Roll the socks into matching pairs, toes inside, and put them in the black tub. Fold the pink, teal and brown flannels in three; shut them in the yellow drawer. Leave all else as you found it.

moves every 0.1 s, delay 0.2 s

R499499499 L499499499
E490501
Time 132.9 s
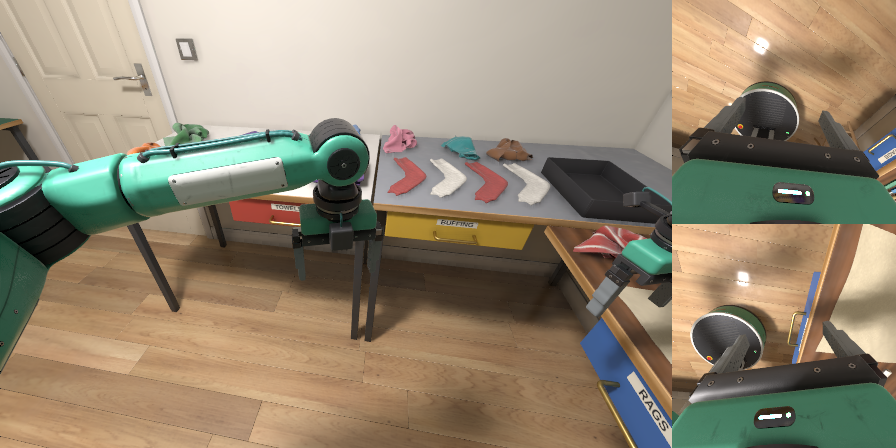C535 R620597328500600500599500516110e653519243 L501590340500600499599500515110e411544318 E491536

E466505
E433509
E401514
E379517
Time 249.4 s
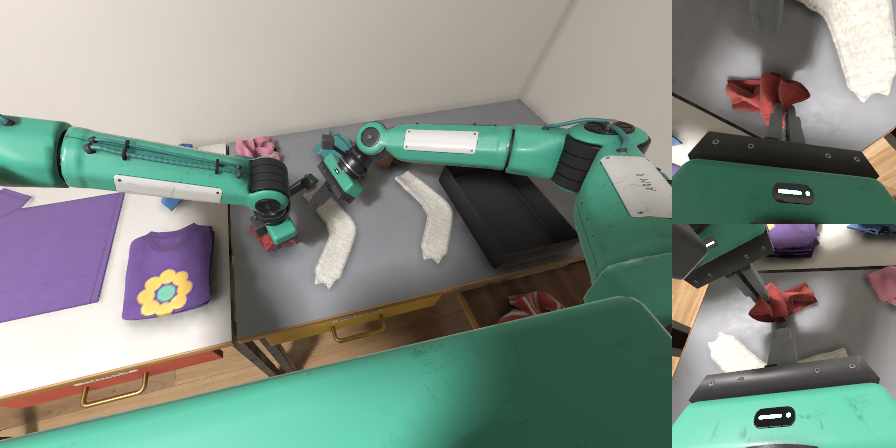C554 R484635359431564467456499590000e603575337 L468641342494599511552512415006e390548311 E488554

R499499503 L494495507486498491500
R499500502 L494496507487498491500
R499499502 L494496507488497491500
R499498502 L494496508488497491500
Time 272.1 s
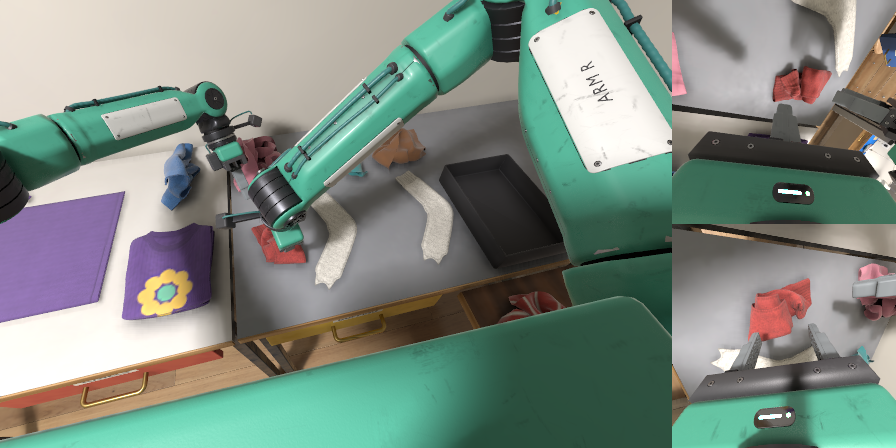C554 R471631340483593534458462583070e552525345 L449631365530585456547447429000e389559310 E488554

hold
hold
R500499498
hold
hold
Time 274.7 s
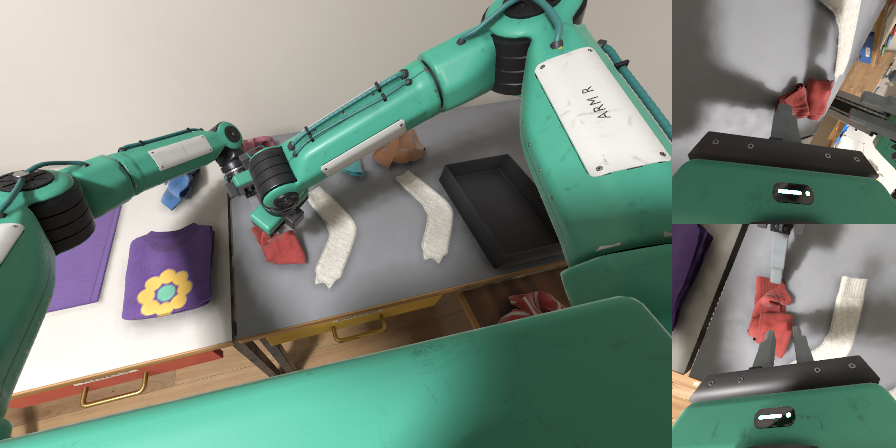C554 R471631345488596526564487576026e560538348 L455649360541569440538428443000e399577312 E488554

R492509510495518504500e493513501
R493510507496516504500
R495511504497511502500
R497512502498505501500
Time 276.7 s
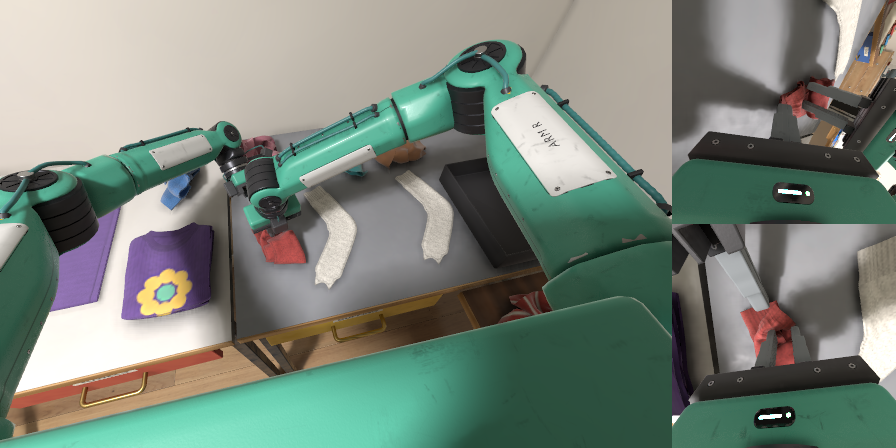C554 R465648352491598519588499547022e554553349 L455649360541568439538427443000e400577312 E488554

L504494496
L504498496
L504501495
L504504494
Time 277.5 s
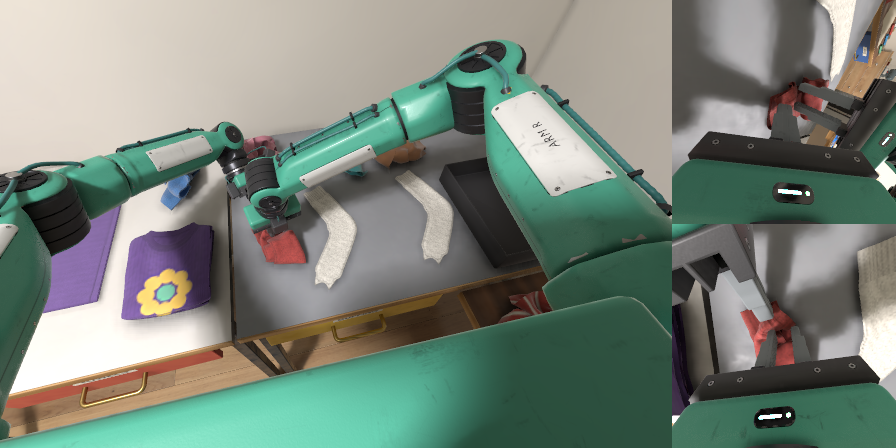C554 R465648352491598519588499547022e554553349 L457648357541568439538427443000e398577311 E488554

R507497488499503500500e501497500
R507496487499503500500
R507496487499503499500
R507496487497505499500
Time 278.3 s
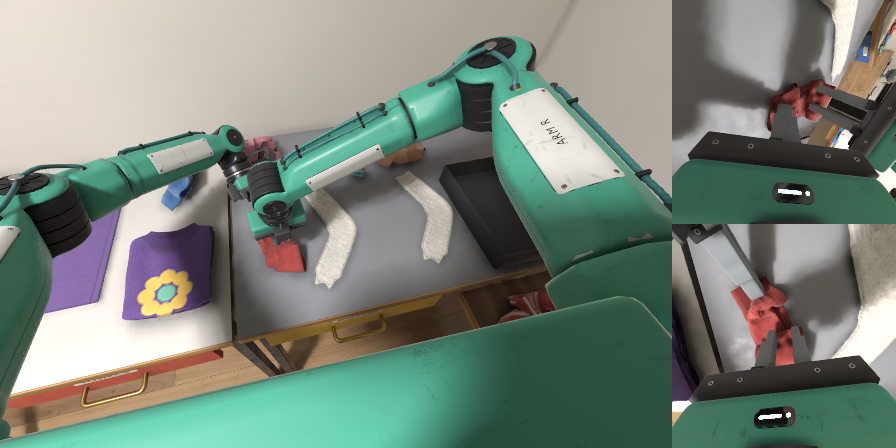C554 R469646344494599514593501536022e556552349 L457649357541568439538427444000e398577311 E488554

R506497487496508498500
R505498487496509499500
R505499486496510500500
R504500486496511500500e501503501
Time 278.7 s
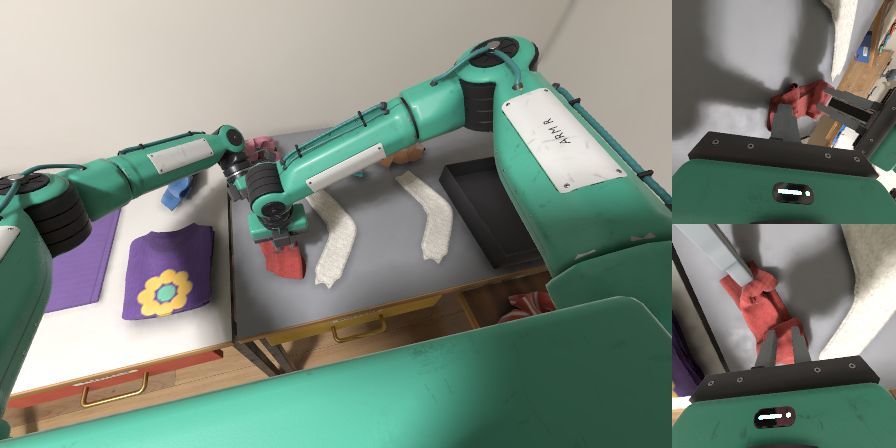C554 R471645339498600509597500525022e557552349 L457649357541568439538427443000e398577311 E488554

R504501487496511500500e501502501
R504501488496510500500
R504502489497510500500
R503502489498510500500
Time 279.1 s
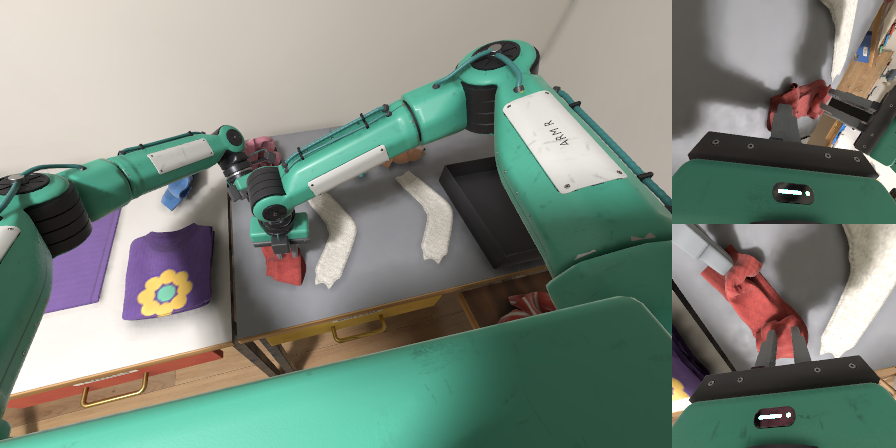C554 R473645333499600504600501509022e558553349 L457649357541568439538427443000e398577311 E488554

R502502489499510500500
R501503490500510500500
R500504491500509500500
R499504491500509500500
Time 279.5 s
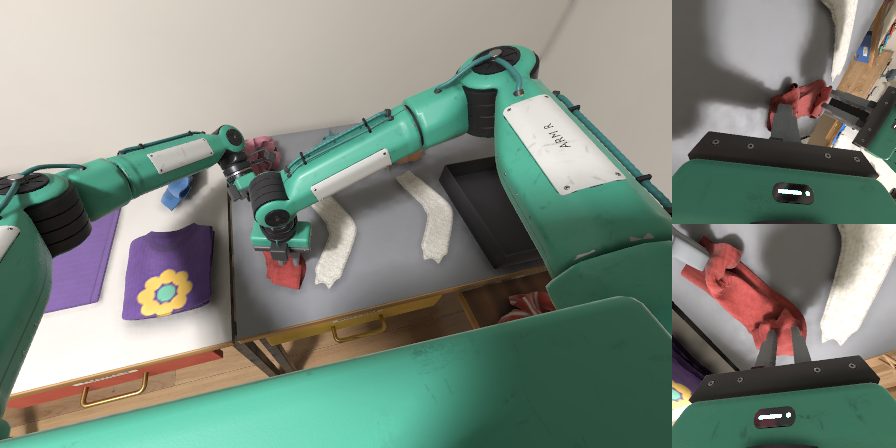C554 R474646329499600500600501494022e558555349 L457649357541568439538427444000e398577311 E488554

R498504492500509500500
R499502494
hold
R501500499500500500500
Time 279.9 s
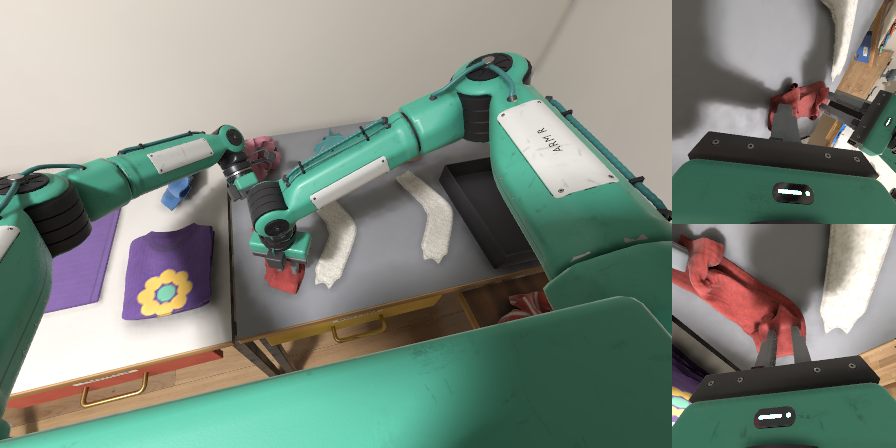C554 R474648325500600500598500480022e557557349 L457649357541568439538427444000e398577311 E488554

hold
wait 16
R501493503500501500500
R502487506500502500500
R503487508500502500500
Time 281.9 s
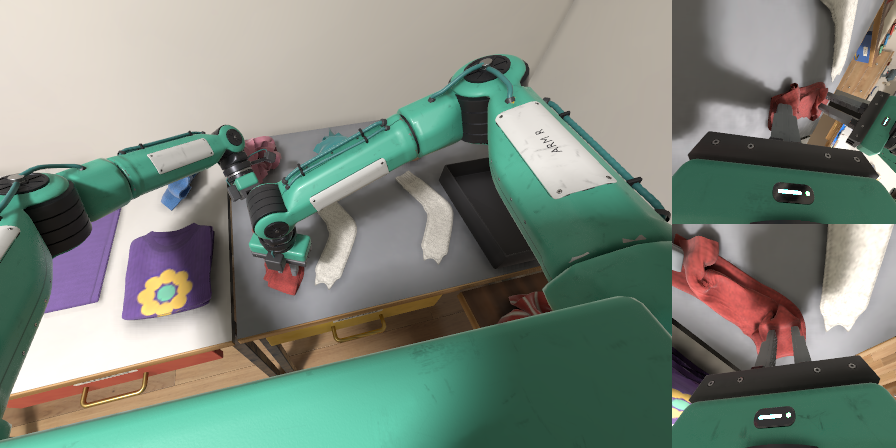C554 R474648325500600500598500479022e557558349 L457649357541568439538427444000e398577311 E488554

R503491510500502500500e504494500
R502496513e503496500
R502500515
R502503514
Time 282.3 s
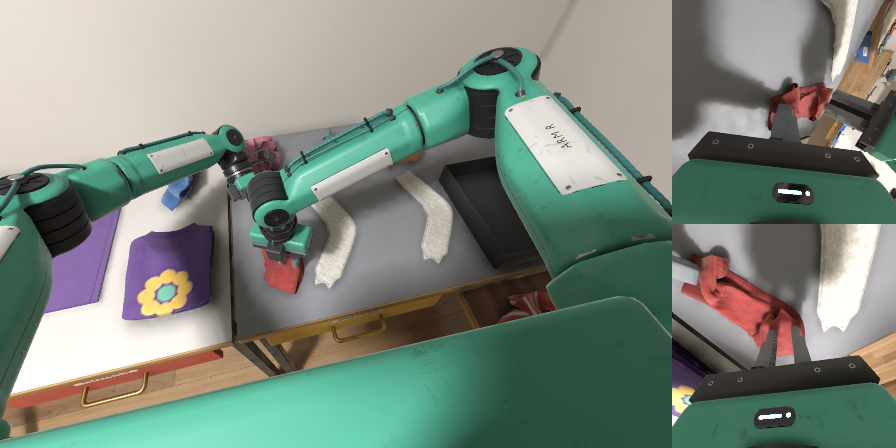C554 R475644328500600500597500477022e559555349 L457649357541568439538427444000e398577311 E488554

R502504511
R501507505
R500509500
R499510498
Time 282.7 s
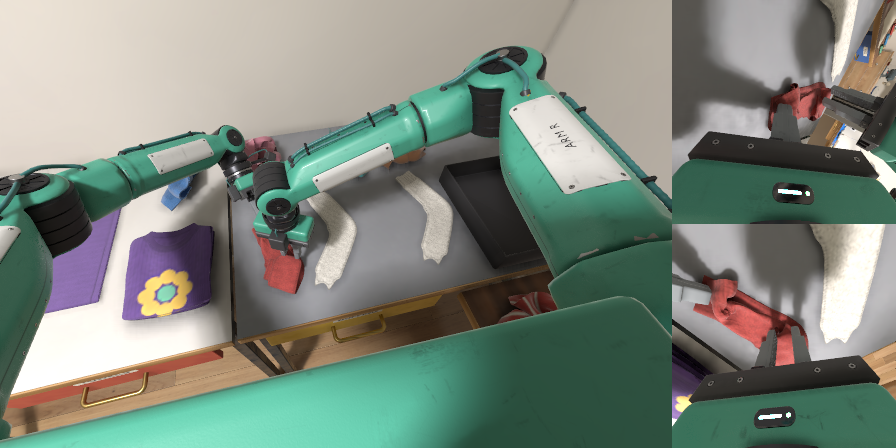C554 R475645335500600500597500476022e561555349 L457649357541568439538427444000e398577311 E488554

R499509498
R500505495
R499501492
R498499488
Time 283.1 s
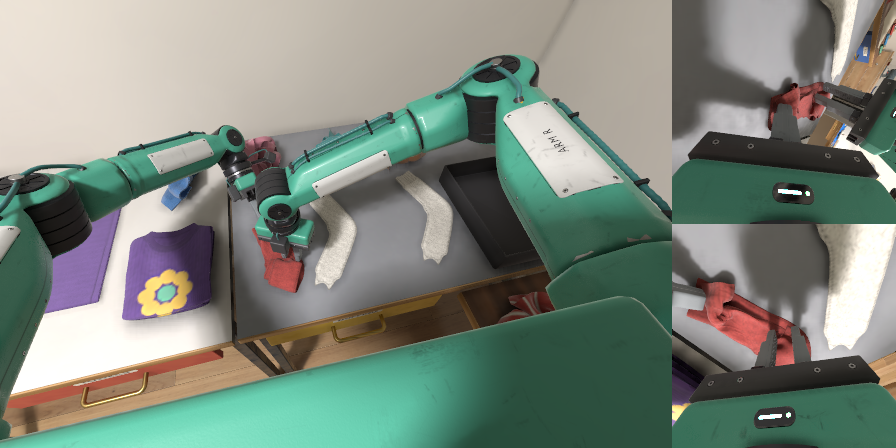C554 R475649335500600500597500476022e560558349 L457649357541568439538427443000e398577311 E488554

R497499485
R497498484e493498500
R497498484
R498497484
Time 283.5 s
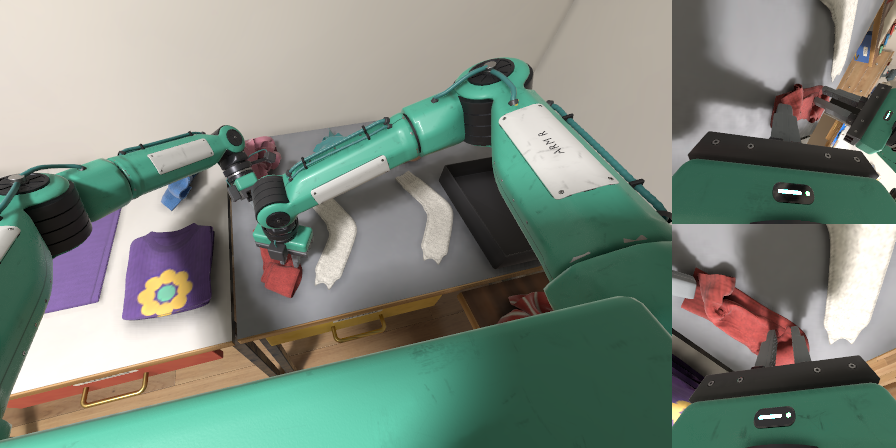C554 R474650330500600500597500476022e558559349 L457649357541568439538427444000e398577311 E488554

R498496485
R497496486
R497495486
R497496485
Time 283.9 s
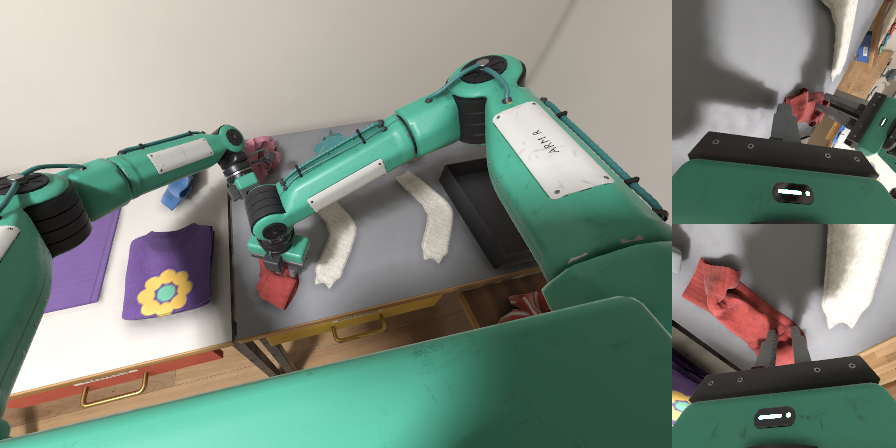C554 R473649324500600500597500476022e556558349 L457649357541568439538427444000e398577311 E488554

R497497486
R498499488
R498500489
R498502489
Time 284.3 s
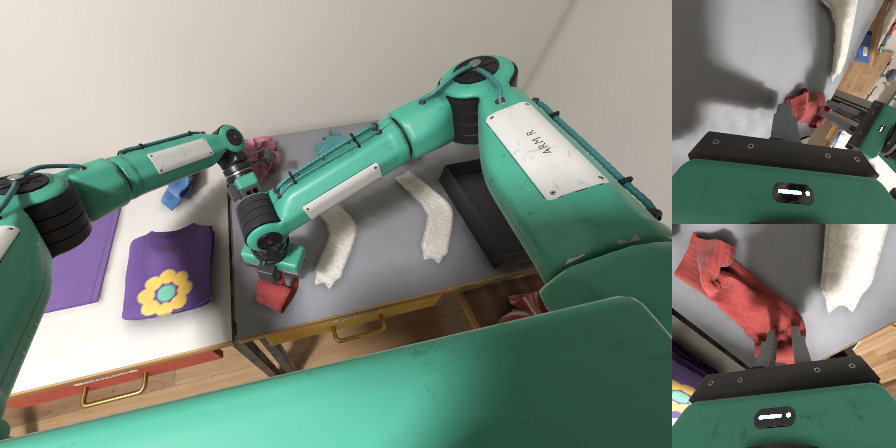C554 R471647319500600500597500476022e553558349 L457649357541568439538427444000e398577311 E488554

R498502489
R498502490
R497502490
R497501489e492500499
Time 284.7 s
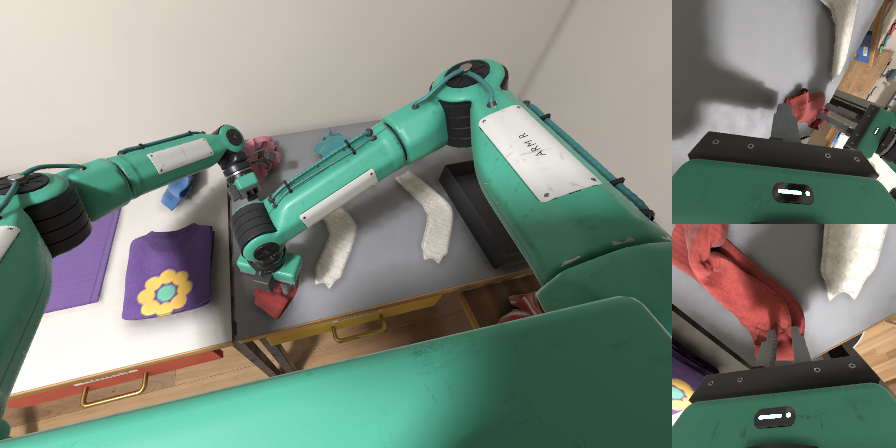C554 R470648314500600500597500476022e550559349 L457649357541568439538427444000e398577311 E488554

R497499487
R497498487
R497499487
R497499487
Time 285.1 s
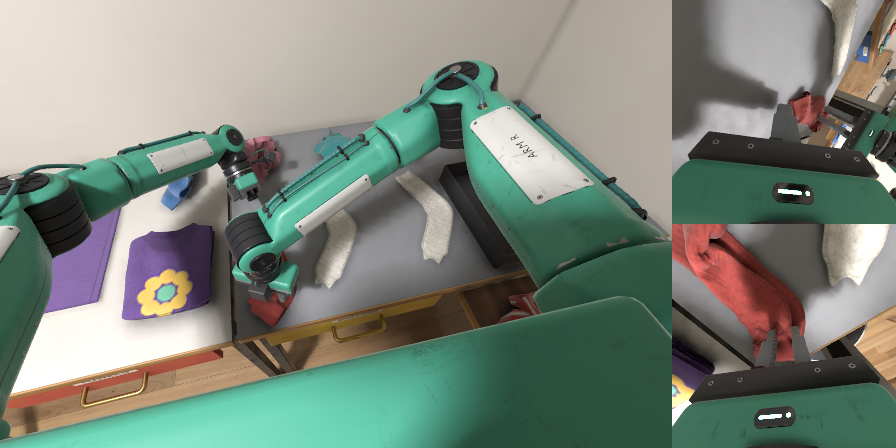C554 R469648309500600500597500476022e547559348 L457649357541568439538427444000e398577311 E488554

R497499487
R496499487
R496499487
R496498487
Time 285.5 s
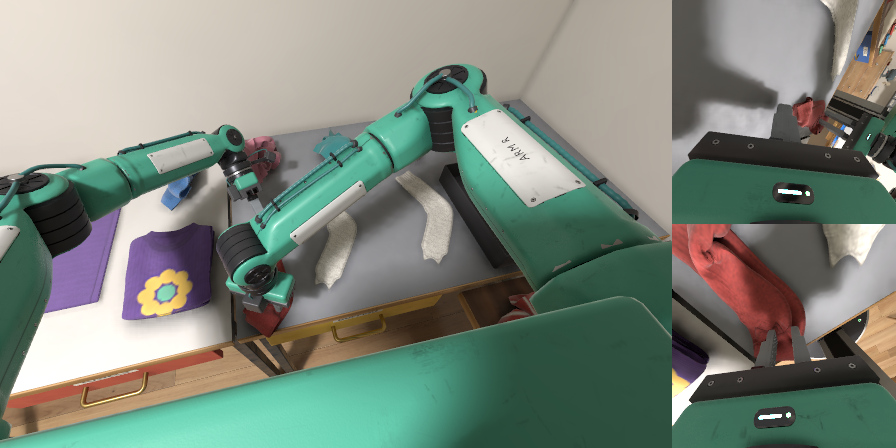C554 R467648304500600500597500476022e543560347 L457649357541568439538427444000e398577311 E488554

R497497488
R498497488
R500497489
R501495490
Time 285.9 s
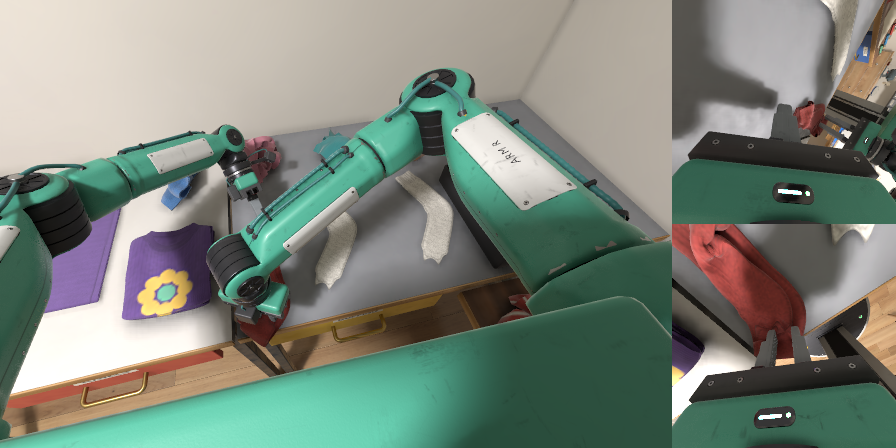C554 R465648299500600500597500476022e539561347 L457649357541568439538427443000e398577311 E488554

R502493491
R503491491
R504489492e499492500
R505487492
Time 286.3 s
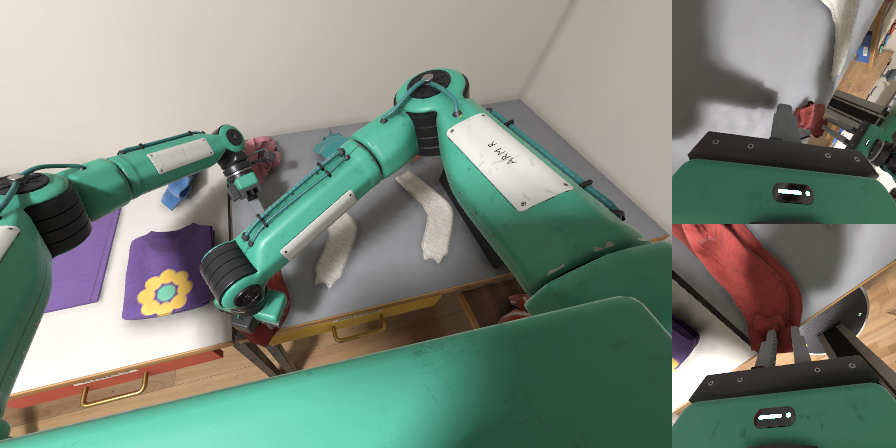C554 R465646295500600500597500476022e537561346 L457649357541568439538427444000e398577311 E488554

R505486493
R504491496
hold
hold
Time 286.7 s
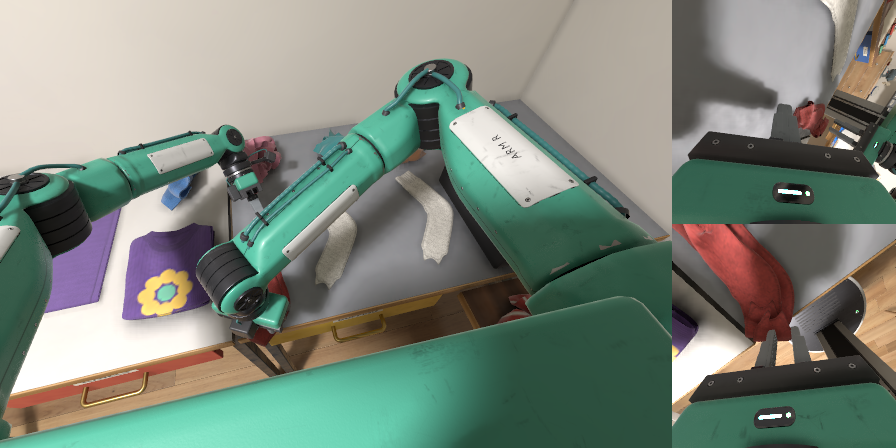C554 R467641292500600500597500476022e537557346 L457649357541568439538427443000e398577311 E488554

hold
R500499509500496500500 L501491496501503500500
R499499518500493500500 L502483493501505500500
R499499522500491500500 L503482491501506501500e498486502
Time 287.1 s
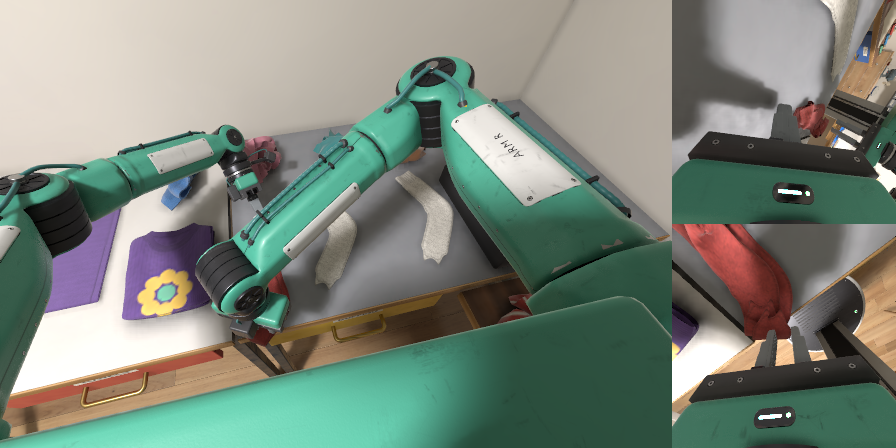C554 R467640292500600500597500476022e537557346 L457649357541568439538427443000e398577311 E488554

R500499520501490500500 L504487488501506501500
R500500519501491500500 L504492484502506501500
R499500517500491500500 L504496479502506501500
R498500514500491500500 L505498475502506501500
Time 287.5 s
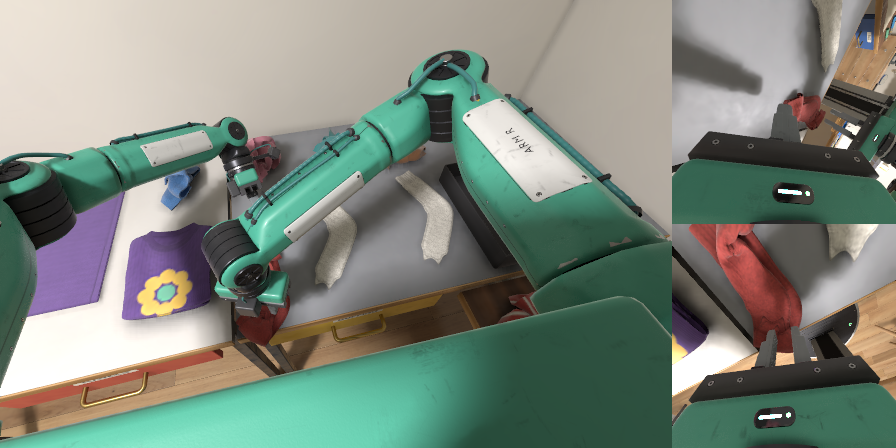C554 R467640301500600500599500490022e541555347 L458642353534570437533428439000e395572311 E488554

R498500512500491500500e503495501 L507498472502506501500
R499502510500493500500 L506498471502506501500
R499504509500495500500 L506498472502506501500e492495496
R499508508500497500500 L504499478502505501500e495493498
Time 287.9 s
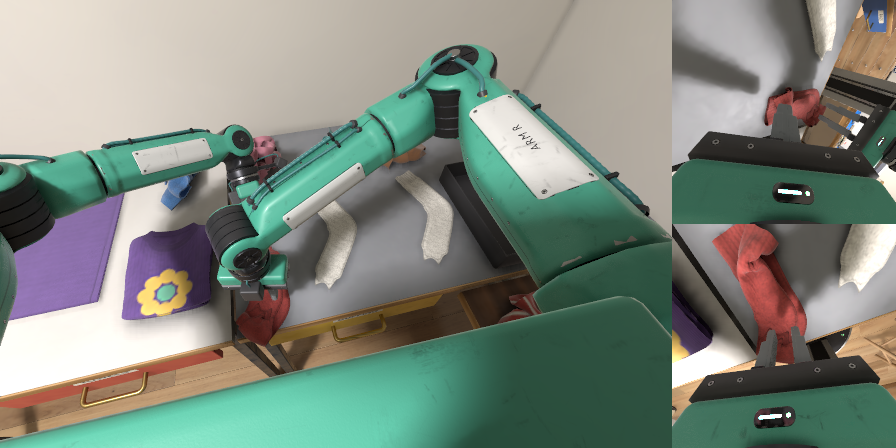C554 R466640307500600500600500502022e544554348 L460642343529572437529430434000e390570309 E488554

R499511507500497500500 L503500484502505501500e498497499
R498514506500497500500 L501506490501504500500e501504500
R498515505501496500500 L500512495
R498517504501496500500 L499515498500501500500
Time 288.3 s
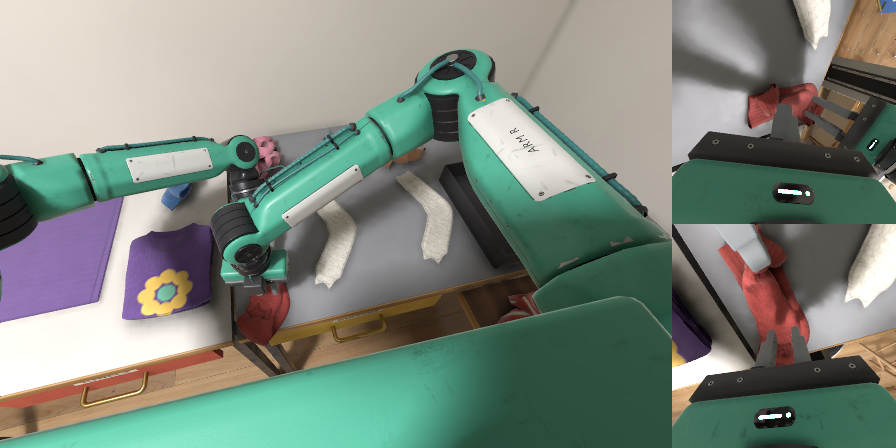C554 R465645311500600500600500508022e544556348 L462642333522574437524433429000e387568308 E488554

R499517503500497500500 L498515499
R500511501 L497510500500501500500
L496504501
L494502504
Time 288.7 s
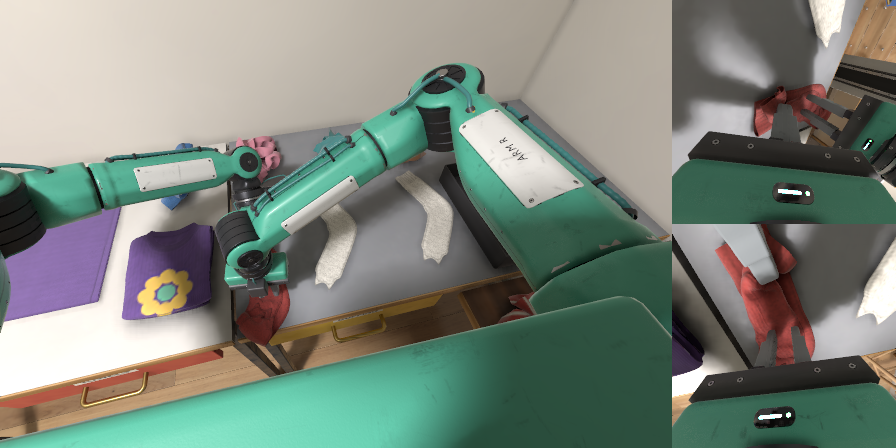C554 R464651313500600500599500513022e543560348 L461648333521574436522433429000e388572307 E488554

L493501506
L493501506
L493501506
L494501505
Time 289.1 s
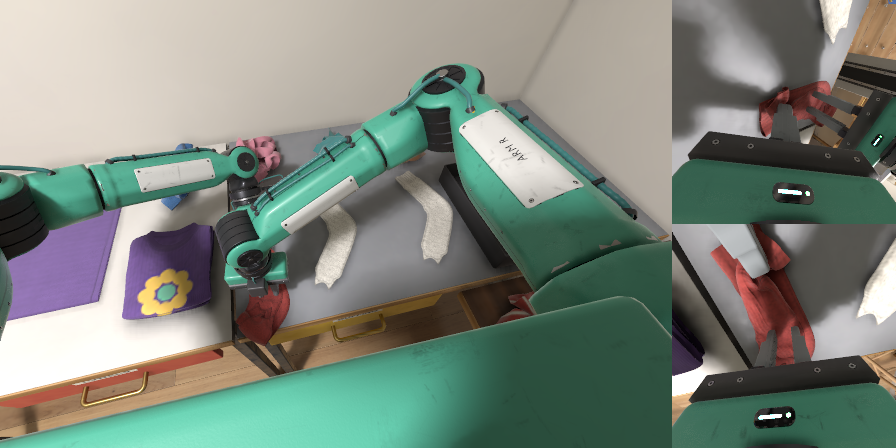C554 R464651313500600500599500513022e543560348 L458649335521574436522433429000e388573308 E488554

L495501505
L497502503
L499502501
hold
